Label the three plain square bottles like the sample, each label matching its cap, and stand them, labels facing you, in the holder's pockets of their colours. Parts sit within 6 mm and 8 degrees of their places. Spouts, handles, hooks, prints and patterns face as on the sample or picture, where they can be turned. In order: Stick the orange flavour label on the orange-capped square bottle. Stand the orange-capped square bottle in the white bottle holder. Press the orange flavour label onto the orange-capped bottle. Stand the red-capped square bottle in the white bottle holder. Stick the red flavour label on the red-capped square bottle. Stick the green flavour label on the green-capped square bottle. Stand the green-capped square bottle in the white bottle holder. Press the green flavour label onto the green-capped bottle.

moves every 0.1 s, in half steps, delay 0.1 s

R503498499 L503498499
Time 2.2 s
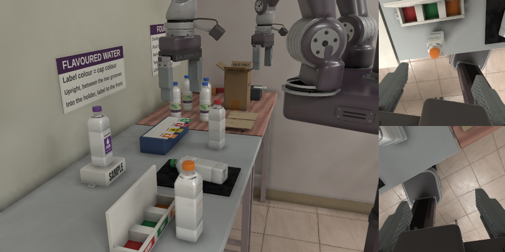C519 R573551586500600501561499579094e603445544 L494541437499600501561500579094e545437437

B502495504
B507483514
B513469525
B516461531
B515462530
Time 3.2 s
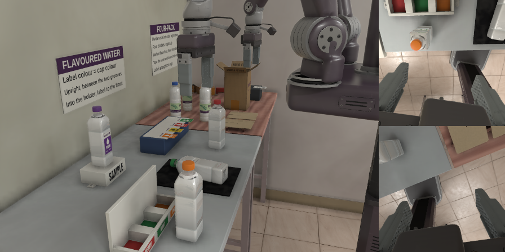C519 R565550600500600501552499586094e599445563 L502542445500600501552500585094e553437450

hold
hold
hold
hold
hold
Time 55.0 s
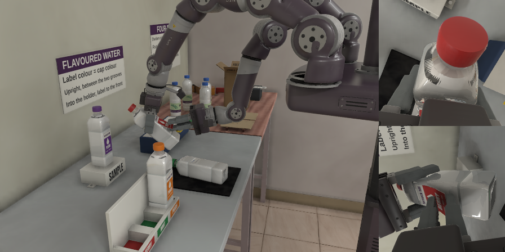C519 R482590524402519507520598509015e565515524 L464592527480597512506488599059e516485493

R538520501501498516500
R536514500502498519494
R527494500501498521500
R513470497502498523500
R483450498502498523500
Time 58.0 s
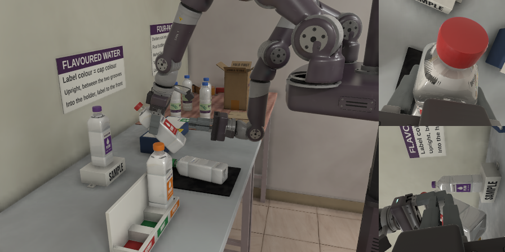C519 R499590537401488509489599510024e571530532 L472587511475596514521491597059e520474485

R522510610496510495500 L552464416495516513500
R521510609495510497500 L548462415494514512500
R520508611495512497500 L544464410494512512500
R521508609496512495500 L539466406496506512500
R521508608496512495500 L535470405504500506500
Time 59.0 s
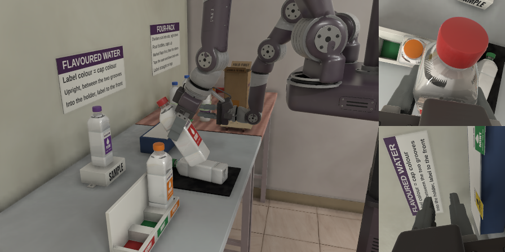C519 R510597598404497529498600503024e580532570 L488575460457587524526486596059e528457447

R515504573496508495500 L483504401511486517500
R511502544497506496500 L473510403510488521500
R505500521 L465518406506492523500
L456522410502496526500
L450528418499500529500
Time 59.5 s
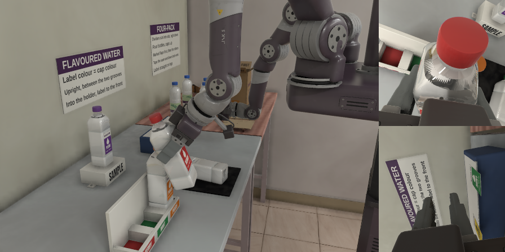C519 R512598609405500533500600501024e583532576 L479579434438573527522483596059e525469423

L446532425494506529500
L446532434492508529500
L449532442489508530500
L457534458490508524500
L468532475492506516500
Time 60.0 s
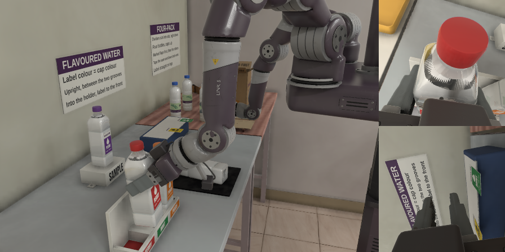C519 R512598609406500533500600501024e583532576 L464590417422556528532497595059e522490409

L481522488
L495514497499500502500
hold
hold
hold
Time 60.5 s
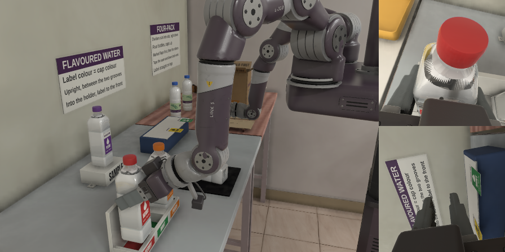C519 R512598609406500533500600501024e583532576 L461595415421554528533500594059e520496408

hold
L499498502499500502500
L495500504
L495506506
L493512505
L496518503
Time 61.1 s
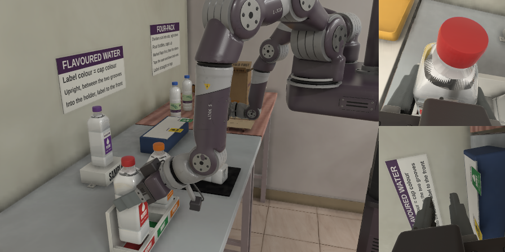C519 R512598609406500533500600501024e583532576 L459597416421554528533500594059e519499409

L502522501
L504524502
L504522502
L504512500
L504504500
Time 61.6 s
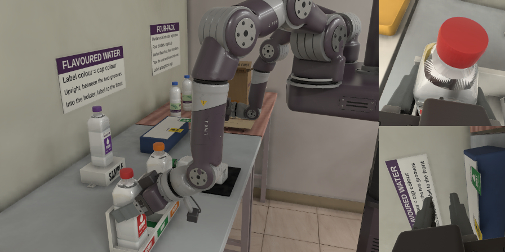C519 R512598609406500533500600501024e583532576 L458605417421554528533500594059e518506409

hold
L504502502500500500514
hold
hold
hold
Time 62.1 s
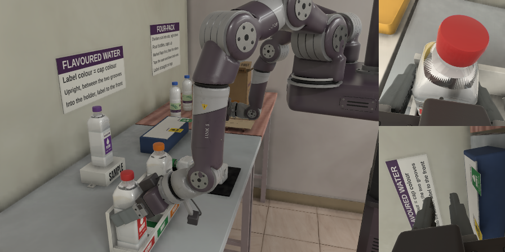C519 R512598609406500533500600501024e582532576 L458605417420554528533501594073e518507409

hold
hold
hold
L510488498
L515474497
L523458494
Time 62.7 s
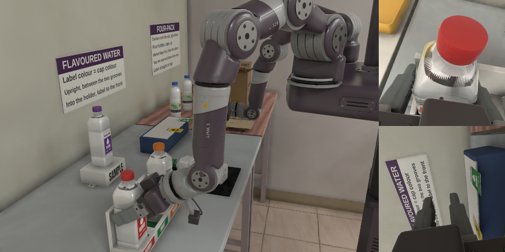C519 R512598609406500533500600501024e582532576 L459603416420554528533501594073e519505408

L530446493
L536438496502498496500
L538436501501498494500
L540438514501498489500
L543444526501496485515
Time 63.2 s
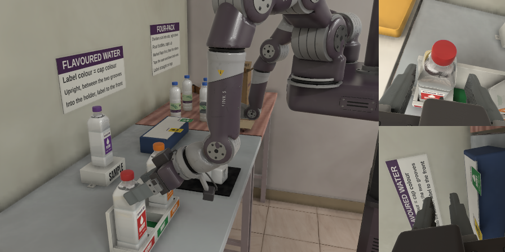C519 R512598609406500533500600501024e582532576 L469587416423558526531499595073e525486409

L543450540501496480500
L542456550501498476500
L543462560498500474500
L542470567496502473500
L541478570493504474500
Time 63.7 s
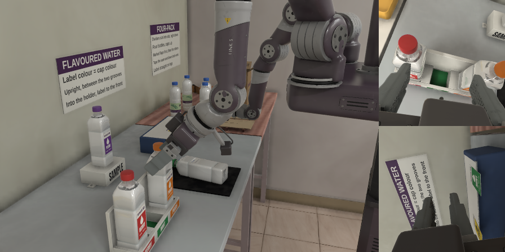C519 R512598609406500533500600501024e582532576 L480576430436574523528494596088e529466423

L538484571489508474500
L533492571486510475500
L530496569484512478500
L525500562480514481500
L520504553475514483500
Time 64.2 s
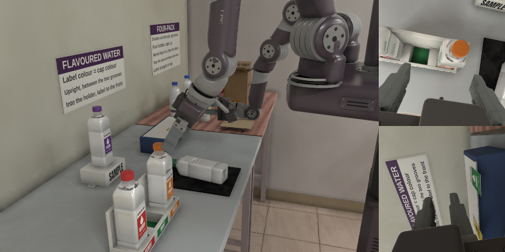C519 R512598609406500533500600501024e582532576 L488574449455588515535501594088e531456443

L518506545473516486500
L514506539472516488500
L515510546481514488500
L516512557496510487500
L512516564501508485500
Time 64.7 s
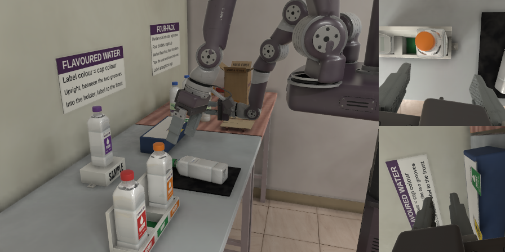C519 R512598609406500533500600501024e582532576 L492577463468595504548513587088e535458458

L512522569502508483500
L512528573500506478500
L512530578499506475500
L511534580496506473500
L508536576493504474500
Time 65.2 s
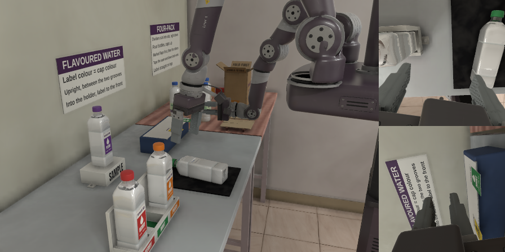C519 R512598609406500533500600501024e582532575 L495585484490599503556503583088e528465471

L506540572491500473500
L503542569490498475500
L500544565488496476500
L498544562488492476500
L496544556488490480500
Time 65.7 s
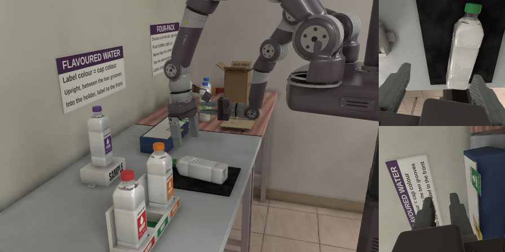C519 R512598609406500533500600500024e582532575 L496597504516598492554498584088e519482488

L494542551489492483500
L494534538490492488500
L494524524493492492500
L496512512
L499504502
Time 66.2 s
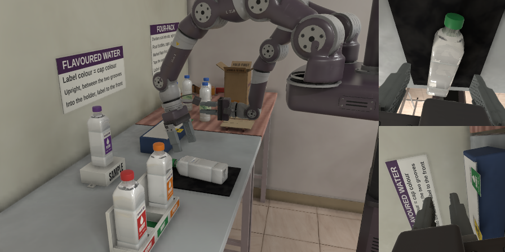C519 R512598609406500533500600500024e583532576 L495605514528595485548500587088e516497496

Le484494510
L502500496500500500500
hold
hold
R498504499 L503504499
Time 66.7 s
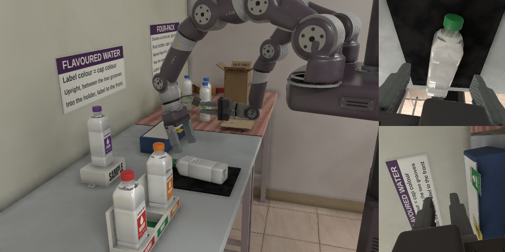C519 R512598609406500533500600501024e583532576 L495605514528595485548499587088e516498496

R496514500 L507514499
R487532503 L513532496
R478550504499500502500 L521550495499500502500
R473558504 L522560493
R472554506 L523564489
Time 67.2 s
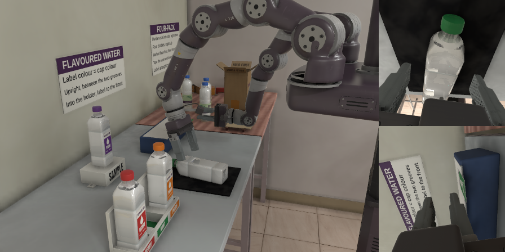C519 R507608611405499532499600500024e582545574 L499616513527595485549500587088e516505497

R471536508 L522558489
R469516509 L516546490
R474506507 L510530494
R483500503 L507516495
R492498503 L504506497
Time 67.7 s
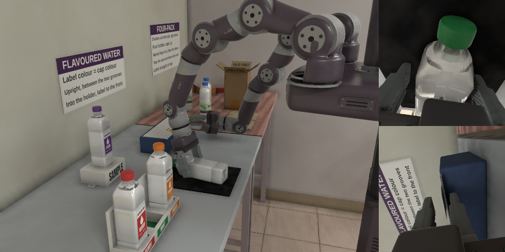C519 R499614613405499533499600500024e581555572 L502628511527595485548500588088e516514498

hold
hold
R501496498500500500494 L503498499500500500494
hold
R501498498500500500494 L501498498500500500494
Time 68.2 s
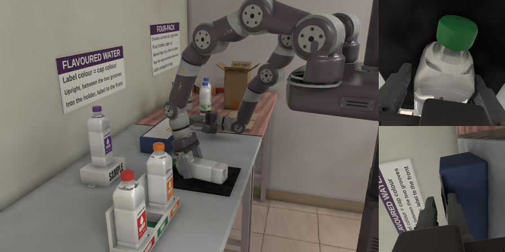C519 R499614613405499533499600500018e581555572 L502628511527595485548500588082e516514498

L501498498500500500494
R503496499500500500496 L501498498500500500494
L501498498500500500494
R501498498500500500497 L501498498500500500494
L503498499500500500494
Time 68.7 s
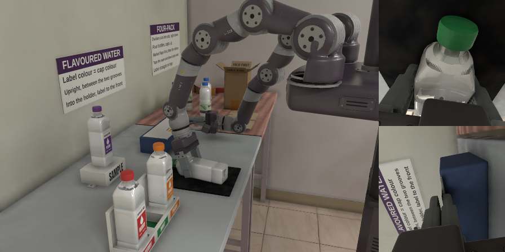C519 R499614613405500533500600500000e581555572 L502628511527595485548500588068e516514498

L503498499502500501494
L501500498502500501494
L501500498500500500494
hold
L501500498500500500494
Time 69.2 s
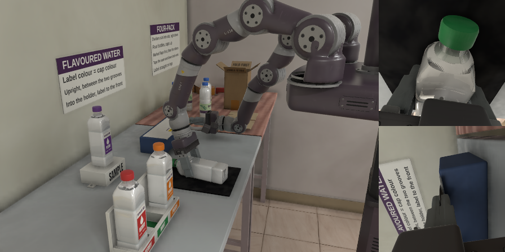C519 R499614613406499533499600500000e581555572 L502628511527595485548500587059e516514497

hold
hold
R501492498 L501492498
R502486496 L501482503
R507476490 L497466519500496504500
R516464481500498500500 L493456537503492508500
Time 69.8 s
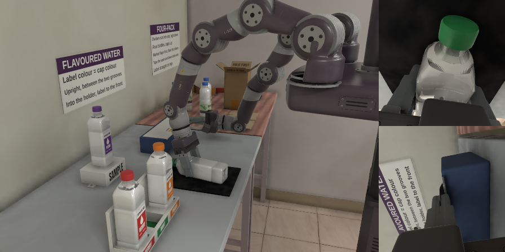C519 R499612613405500533500600500000e580551572 L502626512526596486548500588059e517511498

R526458462502496501500 L487452561506486514500
R535456444502494501500 L481456580508482520500
R541458429501492498500 L477460589510480521500
R544462417502492496500 L475462593510480521500
R549462413501490494500 L474462595509480522500
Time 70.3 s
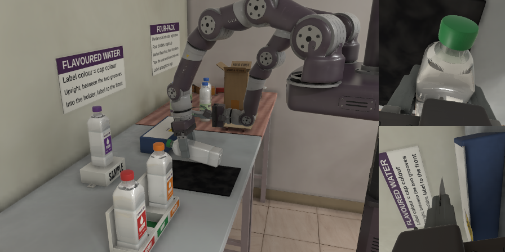C519 R507601599404501528501600500000e579533570 L497616532511599496533501594059e523504506

R550462411500490491500 L475464593511480523500
R550464411500490487500 L478464587511480522500
R546466409499490484500 L481466578508482520500
R537470405498488481500 L486472558506486514500
R523474402497488479500 L492480534504492509500
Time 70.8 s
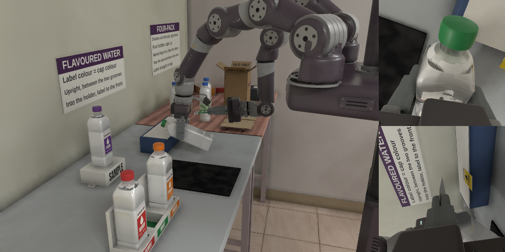C519 R520592575403514520514599500000e579513560 L491608556490599504515498599059e529505513

R499482410497490476500 L495486515
R478490424497492479500
R461494449498494486500e473466460 L501494498
R454496476498496490500e477482479
R463496493e486490493 L503494499501500498500
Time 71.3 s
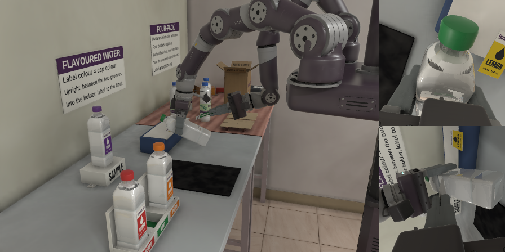C519 R515589556406532513532595500000e573501547 L490606559487599505513497599059e530505514

R478494500e494496499
Re497500501
R501496498
hold
R501498498
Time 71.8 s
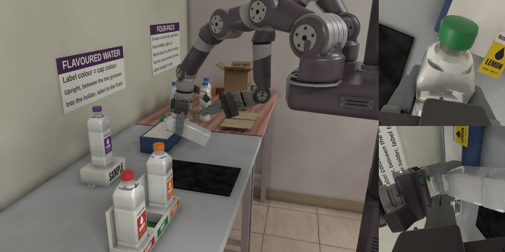C519 R511588556407533513533594499000e572500547 L490606560488599505513496599059e530505514

hold
hold
R502498496
hold
R502498496 L502494496
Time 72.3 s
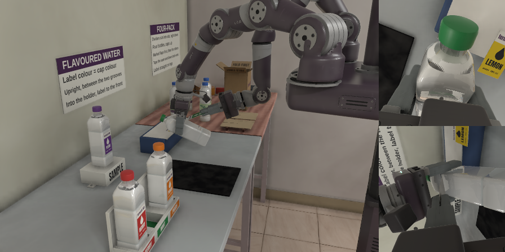C519 R511588556407533513533594499000e572500547 L490606560488599505513496599059e530505514

hold
hold
hold
R497502496499500502500
R491508495
R485518495499500502500
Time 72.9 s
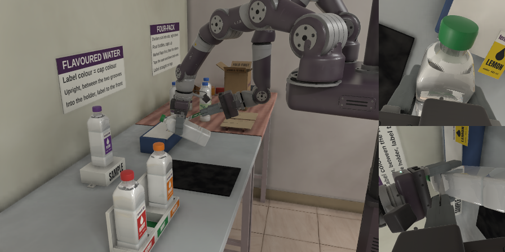C519 R510589556406533512533594499000e572502546 L490606559488599505513496599059e530505514

R485526495
R491532495499500497500
R497532496498500495500
R501528498500500496500
R502522501
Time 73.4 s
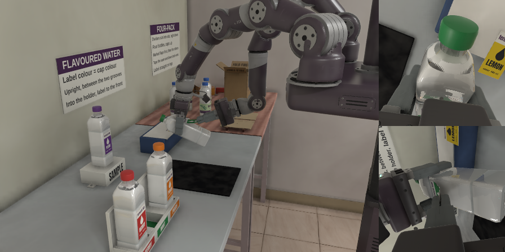C519 R506597555407534512534594498000e569510546 L490606559488599505513496599059e530505514

R500512500
R501506498
hold
R501500498498500499507
hold
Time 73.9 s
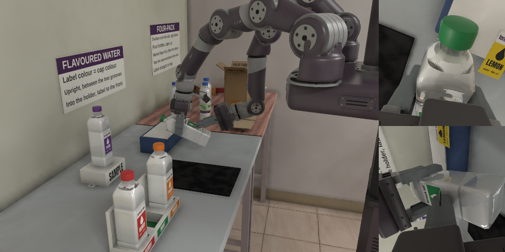C519 R506600556407535512535594498004e569512546 L490607559487599505513497599059e530505514

R503498499
hold
hold
hold
R504498497502500501510
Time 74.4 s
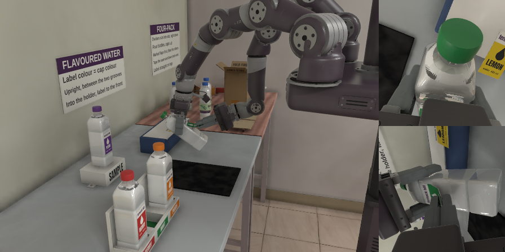C519 R506601556407535512535593498005e569512546 L490606559488599505513496599059e530505514

hold
R504498497
hold
hold
hold
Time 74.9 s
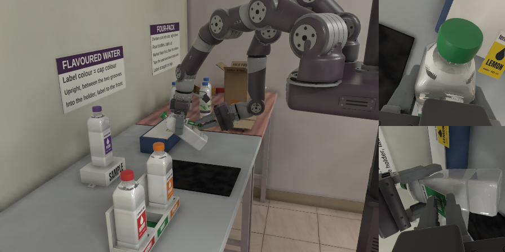C519 R506601555407535512535594498015e569512546 L490606559488599505513496599059e530505514

hold
hold
R503498499500500500495
hold
R501498498500500500497
hold
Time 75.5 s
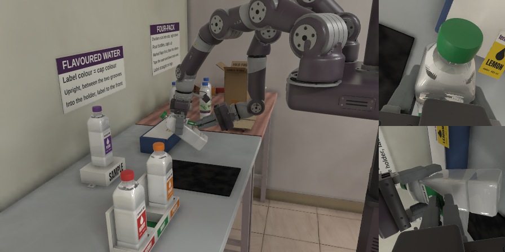C519 R506601556407535512535594498003e569512546 L490606559488599505513496599059e530505514

R501498498500500500497
hold
hold
R505498498
hold
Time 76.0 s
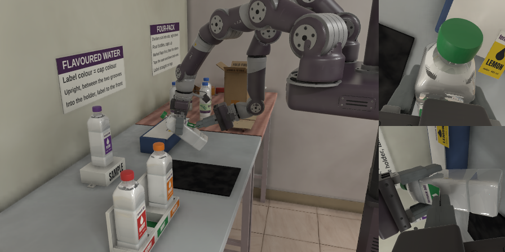C519 R506601556407535512535594498000e569512546 L490607559488599505513497599059e530505514

R504498500
hold
hold
R503498499498500499510
R504498497498500499507
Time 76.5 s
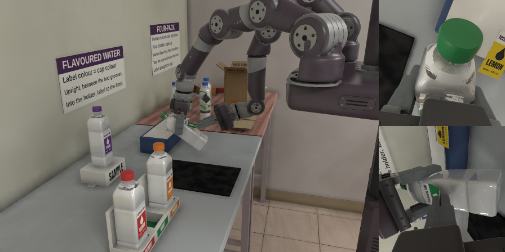C519 R506601556407536512536593497006e569511547 L490606559488599505513496599059e530505514

hold
hold
R501496498
hold
hold
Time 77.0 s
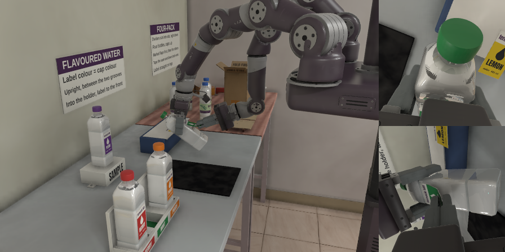C519 R506601556407536512536593497005e569511546 L490606559488599505513496599059e530505514

hold
R503498499502500501510
hold
hold
hold
hold
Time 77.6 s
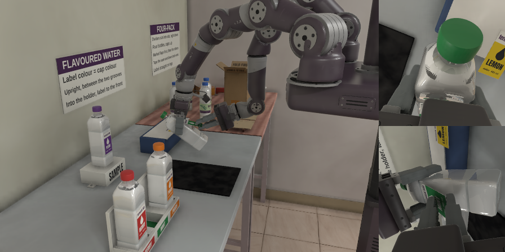C519 R506601556407536512536593498015e569511546 L490606559488599505513496599059e530505514

hold
hold
R501498498500500500495
hold
R504498497500500500497
hold
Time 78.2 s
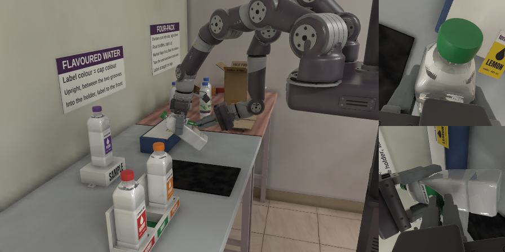C519 R506601556407536512536593498002e569511546 L490606559488599505513496599059e530505514

R501498498500500500497
hold
hold
R503496499
hold
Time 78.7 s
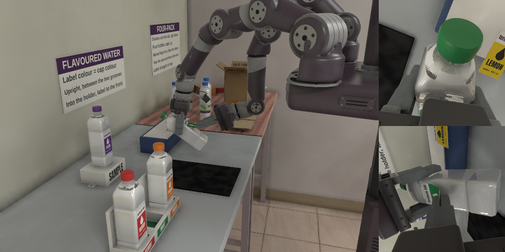C519 R506601556407536512536593498000e569511546 L490606559488599505513496599059e530505514

hold
hold
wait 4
R501498498500500500510
R501498498500500500507
hold
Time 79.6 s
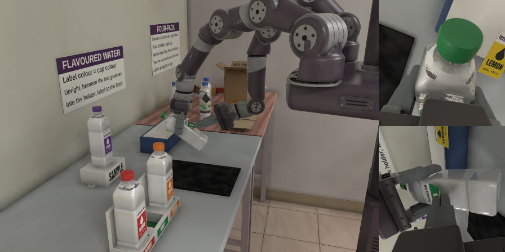C519 R506600556407536512536593498009e569511547 L490607559488599505513497599059e530505514

hold
hold
hold
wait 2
R503498499500500500510
hold
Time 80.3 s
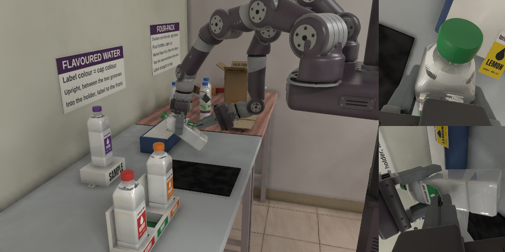C519 R506601556407536512536593498005e569511547 L490606559488599505513496599059e530505514

hold
hold
hold
hold
hold
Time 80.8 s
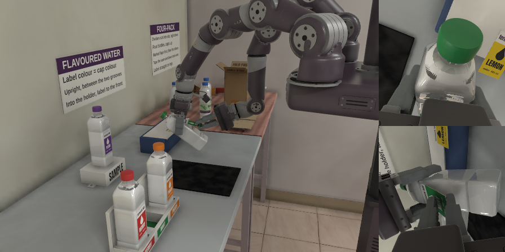C519 R506601556407536512536593497015e569511547 L490606559488599505513496599059e530505514

R501496498502500501495
hold
R504498497500500500497
hold
R501498498499500502497
hold
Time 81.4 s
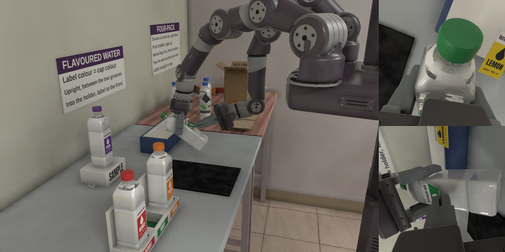C519 R506601556407536512536593498000e569511547 L490606559488599505513496599059e530505514

R503498499
hold
hold
hold
R502498496501500498500
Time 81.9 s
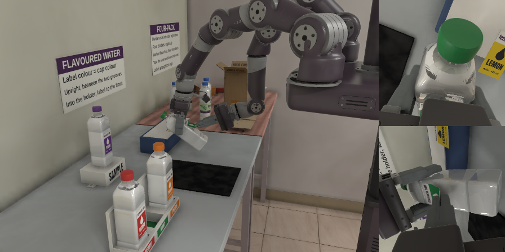C519 R506601556407535512535594498000e569512547 L490606559488599505513496599059e530505514

hold
hold
R501498498
R501498498500500500510
R501498498500500500507
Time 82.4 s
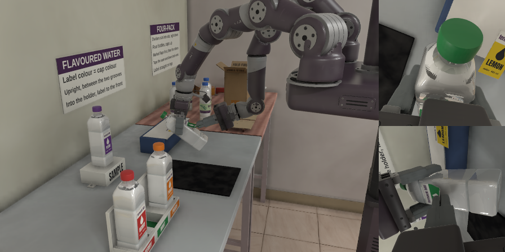C519 R506601556408536512536593498000e569511546 L490606559488599505513497599059e530505514

hold
hold
hold
hold
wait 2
R503496499500500500510
